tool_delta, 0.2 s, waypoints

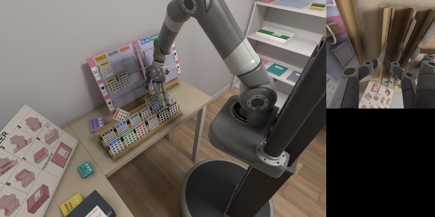R -95 675 826, -28 93 -25, 67 0 -75, 13, tips 0 -19 176, 30 117 163, 0 17 178, -30 124 157. Base. Camera 1558, -2 68 73, 100 3 0

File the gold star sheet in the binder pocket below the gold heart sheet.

R500500500500500500492t500505500i500508493m500495500r500500500 B500500500
